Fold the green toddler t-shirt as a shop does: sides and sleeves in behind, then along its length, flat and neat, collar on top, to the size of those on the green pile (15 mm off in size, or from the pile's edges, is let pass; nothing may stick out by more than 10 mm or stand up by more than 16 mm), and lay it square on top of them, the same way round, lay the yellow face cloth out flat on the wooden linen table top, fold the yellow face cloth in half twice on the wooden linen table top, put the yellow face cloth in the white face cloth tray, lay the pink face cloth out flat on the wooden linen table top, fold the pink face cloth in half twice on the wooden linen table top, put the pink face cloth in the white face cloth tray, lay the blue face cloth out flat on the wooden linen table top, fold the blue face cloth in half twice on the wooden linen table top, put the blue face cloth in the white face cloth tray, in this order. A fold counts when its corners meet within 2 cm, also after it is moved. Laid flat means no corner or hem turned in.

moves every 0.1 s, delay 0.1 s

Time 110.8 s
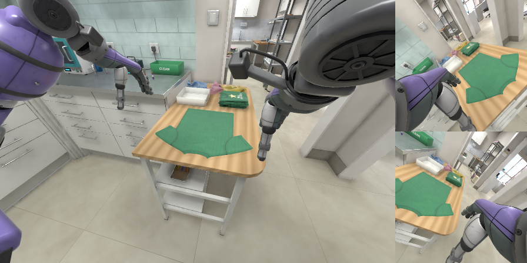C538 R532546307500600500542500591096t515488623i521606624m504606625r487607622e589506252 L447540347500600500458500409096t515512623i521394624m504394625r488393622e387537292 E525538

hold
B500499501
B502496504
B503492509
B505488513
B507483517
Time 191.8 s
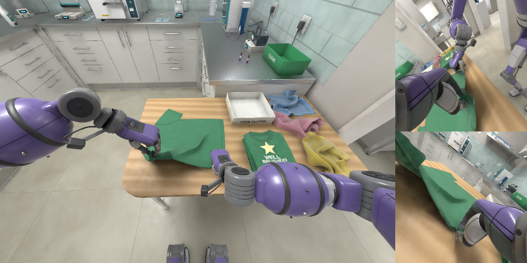C551 R511624305498599512488488599000t516538622i517553623m506544567r490540559e591574266 L457595305500600500400500497000t516462623i517446624m507455563r490457556e379552258 E500552

R499501502498500499500t500504499i500496499m500500497r500501498
R499501502498500500500r500501498
R500501502498500500500t500505499i501496499m500501498
Rr500501499
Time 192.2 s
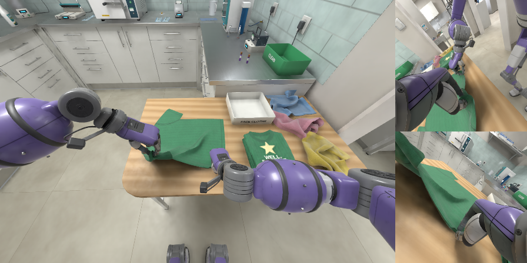C551 R511624306499600509488491599000t516538622i517552623m506544564r490542556e590574267 L457595305500600500400500497000t516462623i517446624m507455563r490457556e379552258 E500552

Rt500506499i501495499r500501500
Rt500506498
Rt500507498i501494498
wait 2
R501497501498500500500 L501500501
R501494501496500500500 L502500502
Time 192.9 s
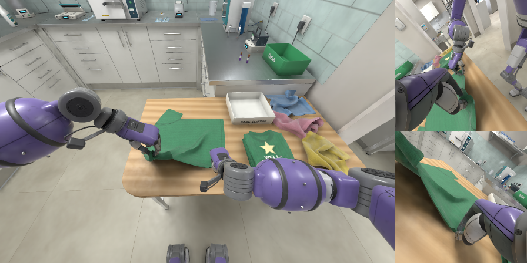C551 R511624306499600509488491599000t516538623i517552624m506545563r490543556e590573267 L457595305500600500400500497000t516462623i517446624m507455563r490457556e379552258 E500552

R502491503495500500500 L502500503
R503491504494499499500 L502500503
R503491505493499499500 L502500503
R503491505492500499500 L503501504501500500500
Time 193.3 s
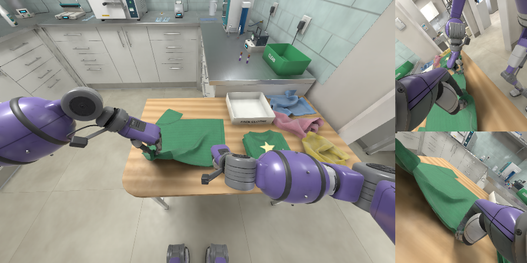C551 R512620307500600500487500599000t516538623i517552624m506545563r490543556e591570270 L458595306500600500400500497000t516462623i517446624m507455563r490457556e380553259 E500552

R504492506492500499500 L503501504
R504492507493500499500 L503501504
R504493507493500499500 L503500503
R503494507493500499500 L503500503
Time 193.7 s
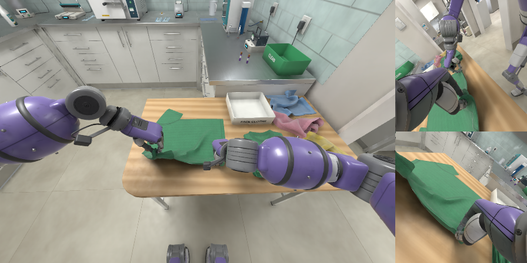C551 R514618309501600490488510599000t516538623i517552624m506545563r490543556e591568272 L459595307500600500400500497000t516462623i517446624m507455563r490457556e380554260 E500552

R502496506494500499500 L502500503
R502497506496500500500e500493506 L501501502
R501498503498500500500 L501501501
hold
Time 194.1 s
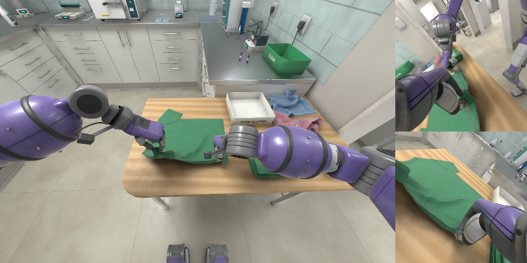C551 R515616311502599483488517598000t516538623i517552624m506545563r490543556e591564275 L460595308500600500400500497000t516462623i517446624m507455563r490457556e381554261 E500552

hold
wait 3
R501500501498500500500 L499500502
R502499503497500500500 L499500503
R503499504496499499500 L499500505
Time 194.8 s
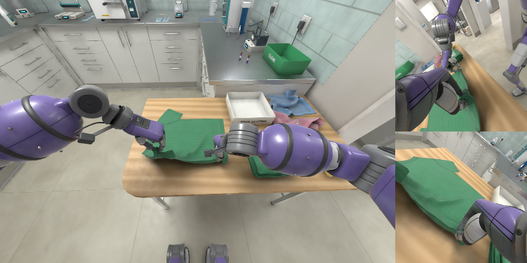C551 R515616311502598481488519597000t516538623i517552624m506545563r490543556e590564275 L459595309500600500400500497000t516462623i517446624m507455563r490457556e381554261 E500552

R503499504495499499500 L499500505
R503499505494499499500 L498501507
R502498506494499499500 L498501508
R503499506493499499500 L498502509
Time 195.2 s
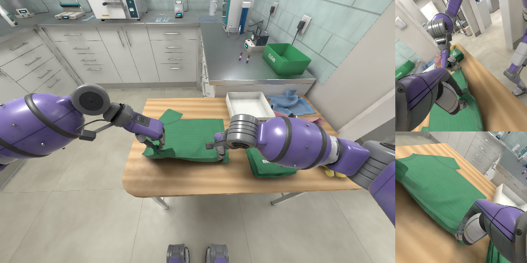C551 R516615313504597474487526596000t516538623i517552624m506545563r490543556e590563277 L459596311500600500400500497000t516462623i517446624m507455563r490457556e382555262 E500552

R503500506493499499500 L497502509
R502500507492499499500 L497503510499500500500
R501500507492499499500 L498503512
R501501507492499499500 L498504514497500500500
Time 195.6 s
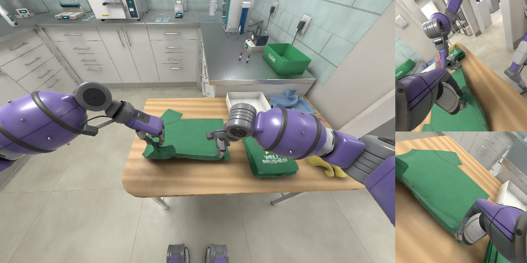C551 R517615315505593464486537592000t516538623i517552624m506545563r490543556e588561279 L458597315500600500400500497000t516462623i517446624m507455563r490457556e384555264 E500552

R502501508493499498500i500493498 L498505515496500500500
R501502508493499498500 L498507517495500500500
R501503508492500499500t500508498 L498508518496500500500
R501504508492500499500i501493497 L498509519496500500500
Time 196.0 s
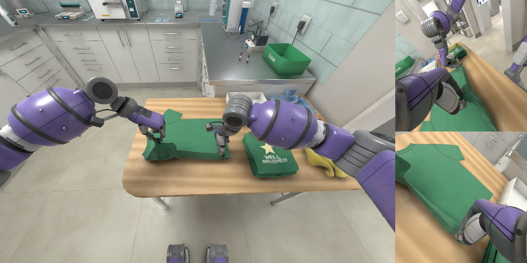C551 R518615318508589454485546587000t516537623i517551624m506545563r490543556e585561282 L457599321500600494400500497000t516462623i517446624m507455563r490457556e387557269 E500552

R501503508492499499500t500509497 L498509518495500500500
R501503508493499498500 L499510518495499500500
R501504508493499498500 L499511517496500500500
R501504507493499499500 L499512516497500500500
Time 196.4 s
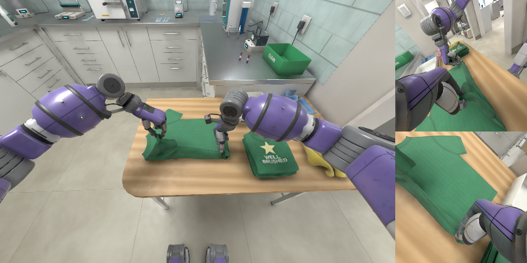C551 R518617321510583445486556582000t516538623i517552624m506545563r490543556e581561285 L456603329501599487400500496000t516462623i517446624m507455563r490457556e393559274 E500552

R500504507494499499500 L498511515498500501500
R500504507495499499500 L498511514498500501500e511499511
R500504506495499499500 L499512513498500500500
R501505506495499499500 L499513512
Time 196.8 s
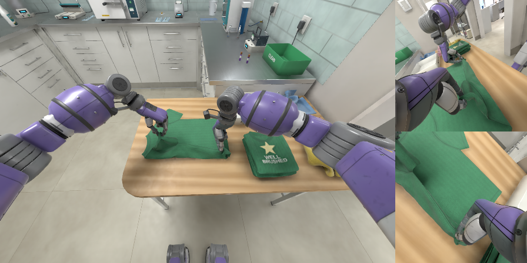C551 R518618323512577438485563576000t516538623i517552624m506545563r490543556e577561288 L456608334500599483400500497000t516462623i517446624m507455563r490457556e399560279 E500552

R500505505495499499500 L499512511499500500500
R500505504496499499500 L499511510499500500500
R500504504497499499500 L499511509498500500500
R500504504497499499500 L500510508
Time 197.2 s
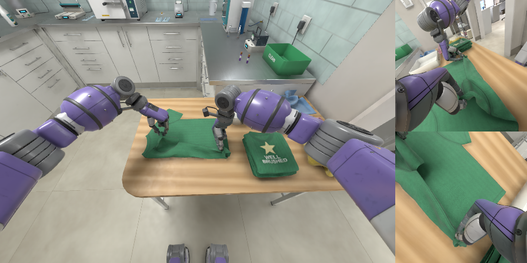C551 R519620325514573433485568572000t516538623i517552624m506545563r490543556e572561290 L455612339501598481400500496000t516462623i517446624m507455563r490457556e403561283 E500552

R500503504497499499500 L500508506
R500502502498500500500 L500505504
hold
hold
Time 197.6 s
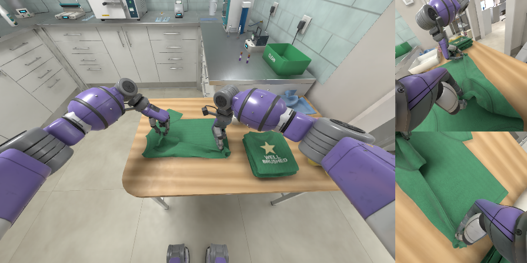C551 R519621326514571431485571569000t516538623i517552624m506545563r490543556e570561291 L455615341501598480400500497000t516462623i517446624m507455563r490457556e407562285 E500552

hold
L500500500499500500500
hold
L500501500
R500500501501500500500 L499504500
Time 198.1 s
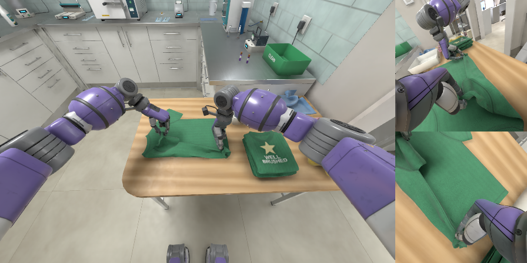C551 R519621326514571431485571569000t516538623i517552624m506545563r490543556e570561291 L455615341501598479400500497000t516462623i517446624m507455563r490457556e408562285 E500552

R500501501 L499507501
R501501501502500500500 L499509502
R501502501502500500500 L498510502
R501501501502500500500 L498510501
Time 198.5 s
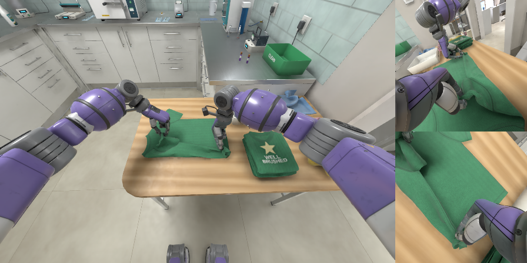C551 R519621326514572432485570570000t516538623i517552624m506545563r490543556e570561291 L455618341501598479400500497000t516462623i517446624m507455563r490457556e409562285 E500552

R500502501502500500500e503497500 L498510501
R500501501502500500500 L499508501
R501501501 L499506501
hold
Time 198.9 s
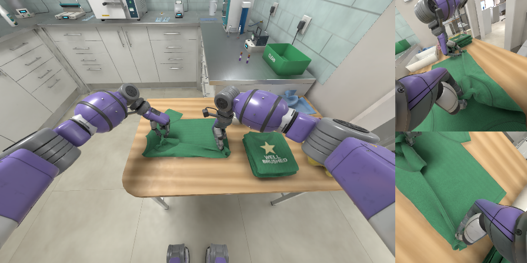C551 R519622327514574434485568572000t516538623i517552624m506545563r490543556e571560291 L454621342501598479400500497000t516462623i517446624m507455563r490457556e410564286 E500552

hold
L500500500
hold
R500500500502500501500
R500499501504499501500 L500500500499500501500
R500499501506499502500t500508498i501493498m500500501
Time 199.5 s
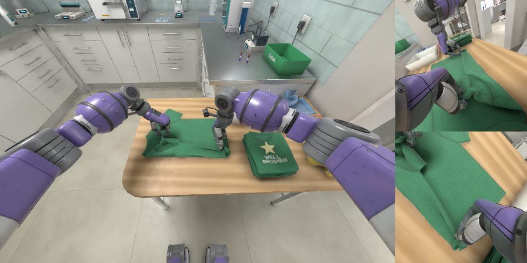C551 R519622327514575435485566574000t516538623i517552624m506545563r490543556e572560290 L454622342501598479400500497000t516462623i517446624m507455563r490457556e411564286 E500552

R500499501506500502500t500504499i500498499m500501503r500499504 L500500501
R501499501506500502500t499498500i499505501m500499506r500499505 L499500501t500495499i500505499m500500501r500500501
R501499501506500501500t499497500i499507501m500498509r500497507 Lt500499500i499500500m500502503r500502504
R501499501505500501500t500494501i499509501r500498507 Lt499506501i498492501m500501506r500503507
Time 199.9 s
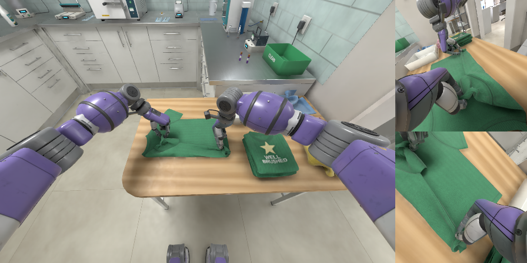C551 R519622328513580441483560578000t515538624i516553624m506545566r490542559e575560289 L454622342500598478400499497000t516462623i517446624m507455563r490457556e411563286 E500552

R500500501505500501500t500496501i499505501m500500505r500499505 Lt500507501i499490501m500500510r500501506
R500499501506500502500t500496500i499504500 L499500500t500508501i499490501r500501506
R500499501506500502500t500498500 Lt500506501i499494501
R501499502507500502500t500498500i500502500 L499498501t500505500i500496500
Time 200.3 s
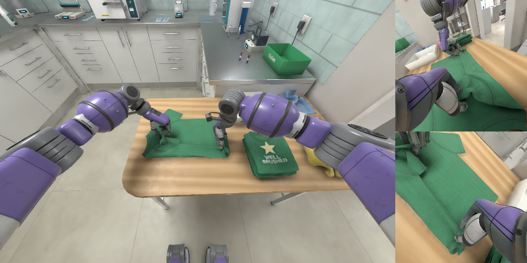C551 R519622329511585449482552583005t515532624i515562625m507544574r490540566e579561287 L454622342500598478400499497009t515470624i515436625m507456573r490460564e411563286 E500552

R501499504510500502500 L499495503t500503500i500498500r500500501
R502499505511500502500t500499500 L498493504t500503500i500498500
R502499505512500503500t500499500 L498492504
R503499505512500503500t500498500i500501500 L497492504t500502500i500498500
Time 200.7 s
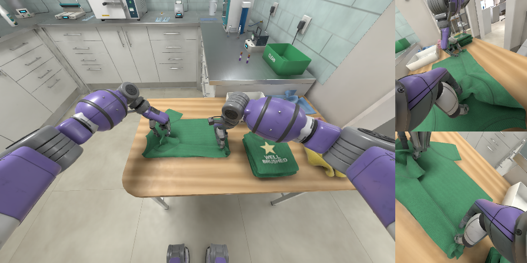C551 R520621331508592461480540590007t515531624i515563626m507544574r490540566e583561284 L453620343500598478400499497015t515474624i515433625m507456574r490460566e411562287 E500552

R502499505512500503500 L497493503
R502499505511500502500t500499500 L497491503502500500500
R502499505510500502500 L497488503506500500500
R502498506509500502500 L496486503509500500500
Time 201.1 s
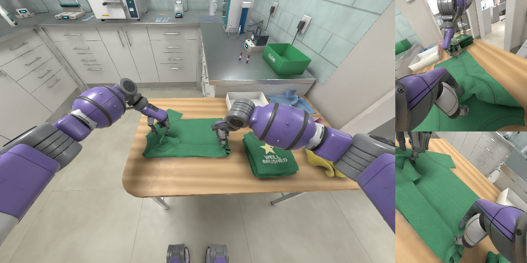C551 R520621333505597477479524595009t515529624i516563626m507544574r490540566e587562280 L452617345500598480400499497017t515476624i515431625m507456574r490460566e409561287 E500552

R502499506508500502500 L496486502510500500500
R502499506507500502500 L496486502510500500500
R502499506508500502500 L496486502510500500500e483494491
R502499504506501501500 L496489502507500500500
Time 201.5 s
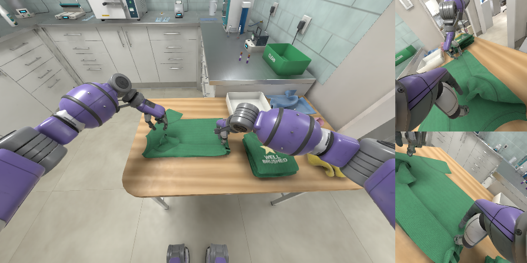C551 R521621336502599486479514597009t515529624i516563626m507544574r490540566e589563278 L451612346500600493400500497017t515476624i515431625m507456574r490460566e404560283 E500552

L498494501504500500500
R500500500501500500500
hold
hold
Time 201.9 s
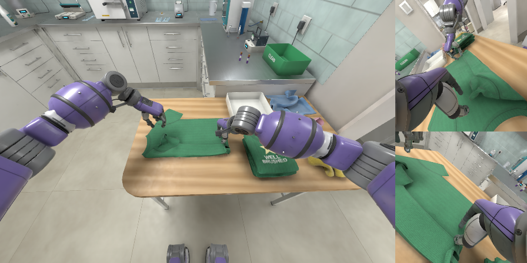C551 R521620337501600492479508597009t515529624i516563626m507544574r490540566e590563277 L450609347500600500400500497017t515476624i515431625m507456574r490460566e400559281 E500552

R499498500500497500500 L501500500
R498497499501494500500t500501500 L502501500
R498496499501491501500e505493500 L503502500
R497496497501490501500i500499500e505492500 L503503500
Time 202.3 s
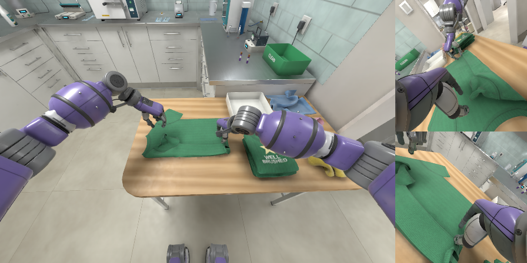C551 R521620337502600493475507597009t515529624i516563626m507544574r490540566e590563276 L450609347500600500400500497017t515476624i515431625m507456574r490460566e401559282 E500552

R496495498501489501500t500501500 L503503500
R496495497501488501500t500502500i500499500 L503503500
R496495497501487501500t500504499i500496499r500500499 L504504500
R496495496501486501500t500501500i500499500r499500500 L504504500
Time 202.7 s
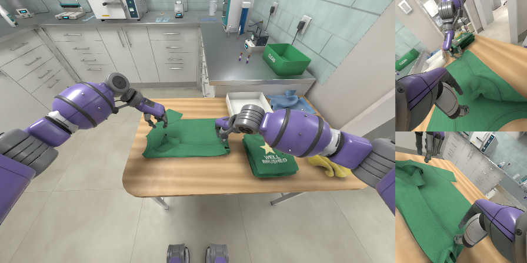C551 R519618336502600495458505591007t515531624i516562626m507544574r490540566e593560276 L452610347500600500400500497017t515476624i515431625m507456574r490460566e402560282 E500552

R496495497501486501500t500503499i500496499r500500499 L504504499
R496495497502485501500t500500501i500500501r500500501 L504504499
R496496497502484501500t500501500i500498500r501500500 L504504499
R497497496502483501500t501506498i501494498m500500497r500501498 L503504500
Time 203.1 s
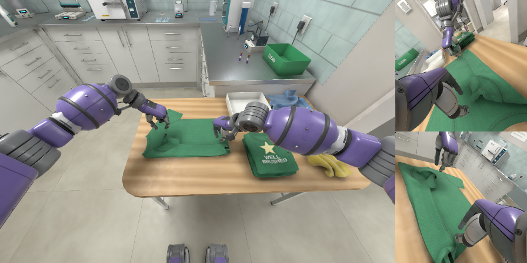C551 R518616335501600497443503582003t515533624i516559625m507544574r490540566e594558276 L453612347500600500400500497017t515476624i515431625m507456574r490460566e402560282 E500552

R498498496502483501500t500501500i500498500m500499500r500501500 L503505500
R498498495501483501500t500500501i500501501m500500501r500500501 L503505500
R499499495501483501500t500500501i500499500m500500501r500499501 L502505500
R499500495501482501500t500500501i500501500m500500501 L501505500
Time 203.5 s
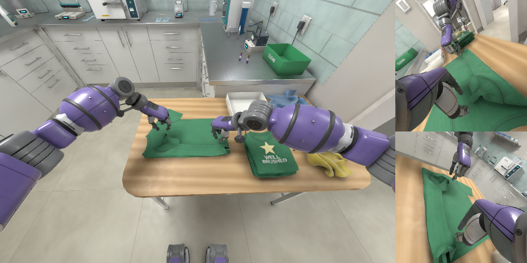C551 R517615333501600500425501566000t515535624i516558625m507543574r490541566e596556276 L454614347500600499400500497017t515476624i515431625m507456574r490460566e403561282 E500552

R499501495500482501500 L501506500
R499501496500482500500e499494505 L501505500t500499500
R499501496500482500500e498495505 L501505500t500500501
R499502496500482500500t500501499i500499500e497498505 L501505499
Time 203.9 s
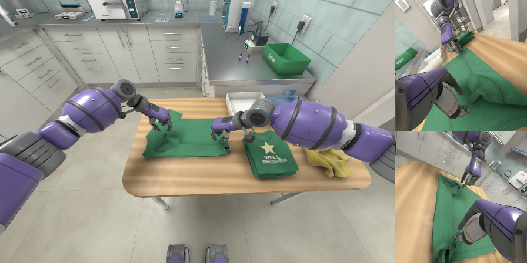C551 R516615331500600501409499542001t515535625i516558625m507543575r490540566e596553277 L455616347500600499400500496017t515475624i515431625m507456574r490460566e404562282 E500552

R499502495500482501500e496501504 L501506499
R500503495500483501500t500501500i500501500 L501506499t500500499
R500503496500483500500i500500501 L501505500t500500499
R499504496500484500500t500499500i500501500 L501506500
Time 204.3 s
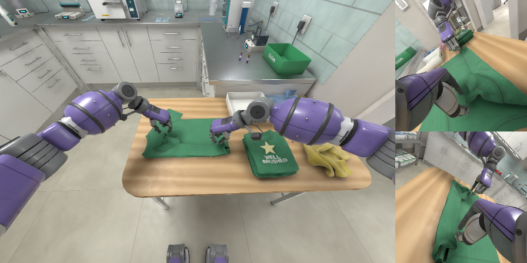C551 R516616329499600501402499522000t515536624i516558625m507543575r490540566e595553278 L455618346500600500400500497017t515476625i515431625m507456574r490460566e404563282 E500552

R499505496500485500500t500505498i501494498m500500499 L500506500
R500505496500486500500t500501500i500499500 L500505500t500499500
R500504496500486500500 L501504500
R500504497500487500500i500501501 L501504500
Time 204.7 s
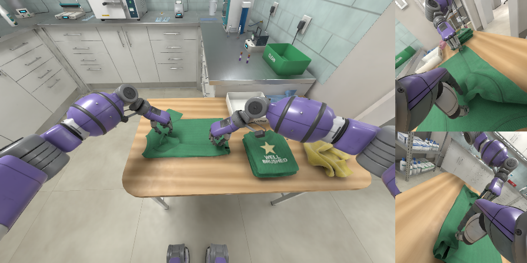C551 R516618328498600500400498500000t515538624i516555625m507543574r490540566e592555280 L455620346500600499400500496017t515475624i515431625m507456574r490460566e405564282 E500552

R500504497500488500500m500500501 L500504500
R499504497500489500500 L500504500t500501500i500499500
R500504497500491500500 L500504500t500496499i500504499r500500499
R500504498500493500500 L500503500t500500501i500501500r500500501
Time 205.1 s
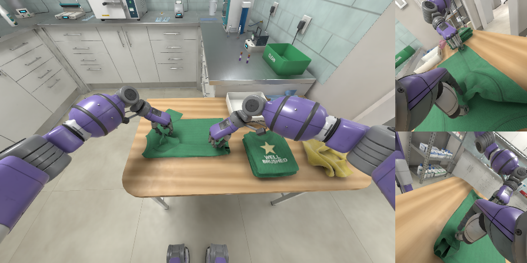C551 R516619326498600500402498483000t515537625i516556626m507543574r490540566e589556282 L456622346500600500400500497016t515475624i515431625m507456574r490460566e405565282 E500552

R500503499500495500500 Lt500497500i500502500r500500499
Lt501494499i501506499m500500497r500500498
Lt500501500i499499500m499500500r500500501
Lr500500501
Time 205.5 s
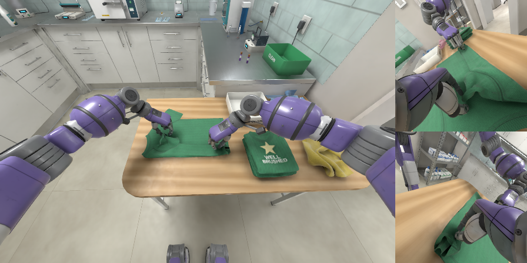C551 R516620326498600500403498475000t515537625i516556626m507543575r490540566e588557283 L456623346500600500400500497011t515471624i516434625m507456573r490460565e406565282 E500552

Li499496501m500500502
Lt500500501i500500501
Lt500496499i500503499r500500499
Lt500497500i500502500r500500501
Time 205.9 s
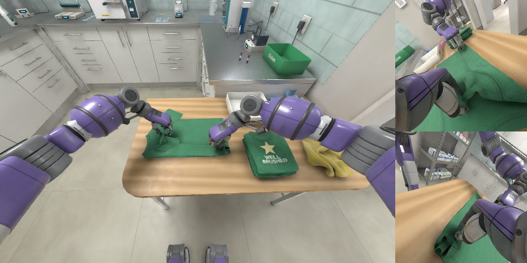C551 R516620326498600500403498475000t515537625i516556626m507543575r490540566e587557283 L456623346500600500400500497014t515473625i515432626m506456574r490460566e406565282 E500552

Lt500497499i500503499r500501500
Lt501494499i501506499m500500498r500500498
L500501500t500501500i500499500m499500500r500500499
Lt500498500i500502500m500500499
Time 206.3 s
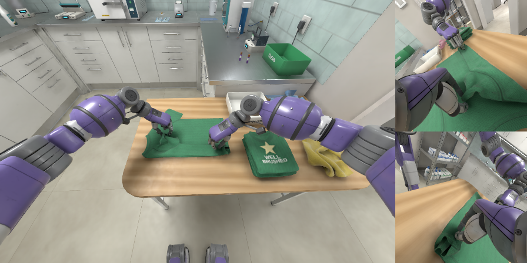C551 R516620326498600500403498476000t515537625i516556626m507543575r490540566e588557283 L456623346500600500400500497006t516468624i516438624m507456573r490460565e406565282 E500552

Lt500495499i500505499m500500497r500499498
Lr500500497
Lt500494499i500505499m500500497r500500497
Lt500496499i500503499m500500497r500500497
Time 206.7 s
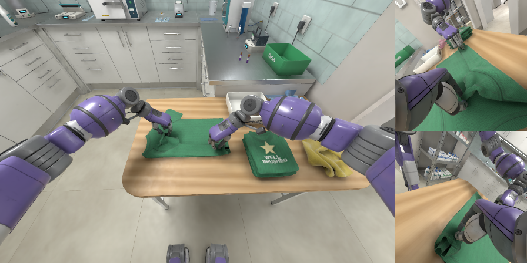C551 R516620326498600500403498476000t515537625i516556626m507543575r490540566e588557283 L456623346500600500400500497000t516464623i516441624m506456570r490460563e406565282 E500552

Lm500500497r500500497
Lt500498500i500502500m500500497
Lm500500497r500499497
Lt500498500i500502500m500500497
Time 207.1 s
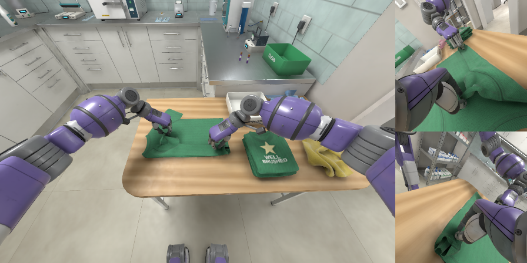C551 R516620326498600500403498476000t515537625i516556626m507543575r490540566e588557283 L456623346500600500400500497000t516461622i516444623m507456567r490460559e406565282 E500552

Lt500497499i500503499m500500497r500499498
Lm500499498r500499498
Lm500499498
Lr500499499
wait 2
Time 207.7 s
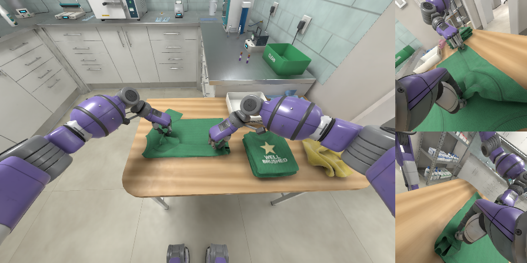C551 R516620326498600500403498476000t515537625i516556626m507543575r490540566e588557283 L456623346500600500400500497000t516460622i516445623m507455562r490457556e406565282 E500552

hold
L499499502
L499497504
L499496505501500499500
L499496505
L498497505
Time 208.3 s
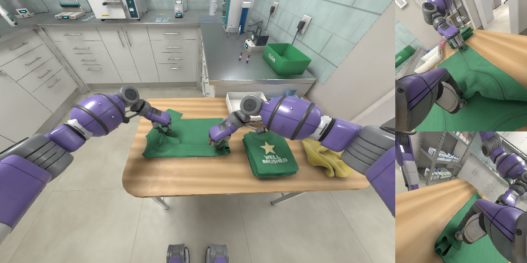C551 R516620326498600500403498476000t515537625i516556626m507543575r490540566e588557283 L455622347500600500400500497000t516460622i516445623m507455562r490457556e406565282 E500552

L498497506
L498500506502500500500
L498502506503500501500
L498504506504500501500
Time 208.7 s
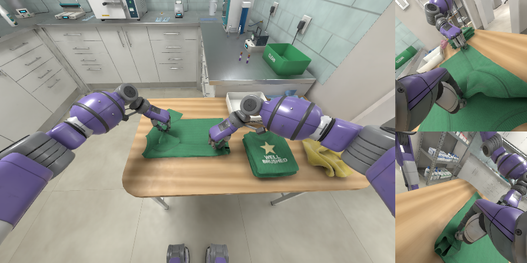C551 R516620326498600500403498476000t515537625i516556626m507543575r490540566e587557283 L454621350501600501400501496000t516460622i516445623m507455562r490457556e407564283 E500552

L498503507504500500500
L498503506504500500500
L498503506504500500500
L498502504
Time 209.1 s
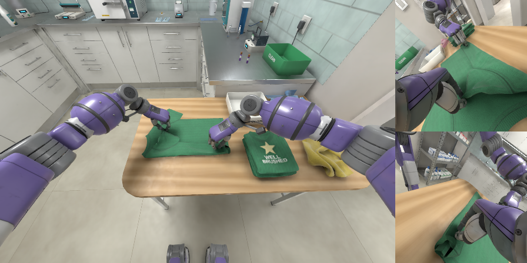C551 R516620326498600500403498476000t515537625i516556626m507543575r490540566e588557283 L454622353500600507400500497000t516460622i516445623m507455562r490457556e407564283 E500552

L499501502
hold
hold
hold
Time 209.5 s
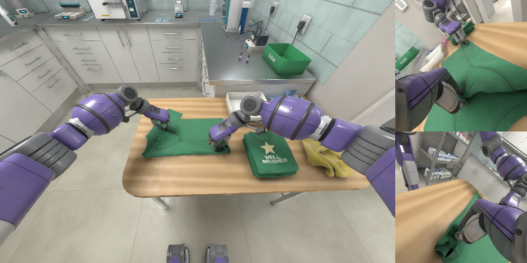C551 R516620326498600500403498476000t515537625i516556626m507543575r490540566e588557283 L453623354500600509400500496000t516460622i516445623m507455562r490457556e408565283 E500552

hold
L500500499
L500500498
L500501497
L500501497i500502500
Lt500499500i500501500m500500501
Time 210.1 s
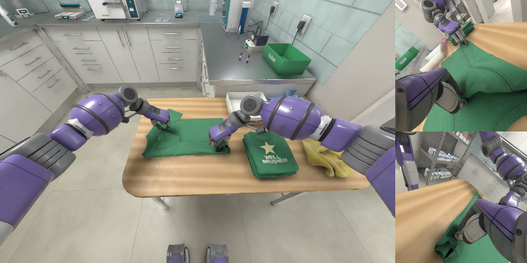C551 R516620326498600500403498476000t515537625i516556626m507543575r490540566e588557283 L453623353500600509400500496000t516460622i516445623m507455562r490457556e407565283 E500552

L501500498r500500501
L501500497t500501500i500499500m500501503r500501503
L500500497500500501500t499505501i499495501m500501504r500501505
L500498499t500510502i499492502m500501506r500501505
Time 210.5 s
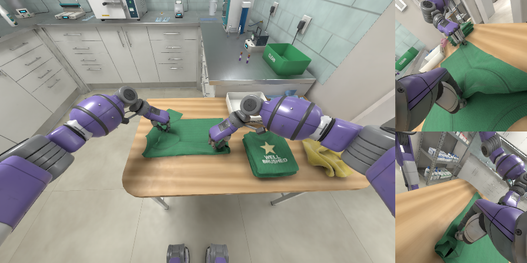C551 R516620326498600500403498476000t515537625i516556626m507543575r490540566e587557283 L453623352500600509400500496000t516461623i516444624m507456564r490458558e406565282 E500552

L500496500t500508501i499494501r500501506
L500494500t500508501i499494501r500501505
L500494500500499500500m500500502r500501504
L502491499499497499500i500498500m499500502
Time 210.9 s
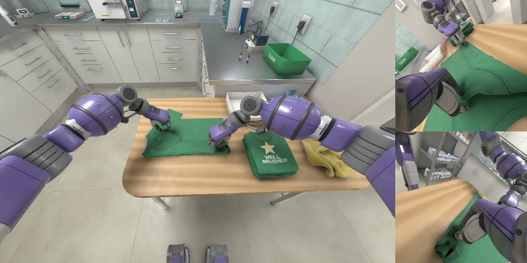C551 R516620326498600500403498476000t515537625i516556626m507543575r490540566e588557283 L453621352499600509400499496010t515471624i515435626m507456570r490459565e406565282 E500552

L503488499497494499500t500501500m499500502
L504486499496492499500m500500502
L504486499496492500500m500500502
L504487499496492500500m500500502e495492500
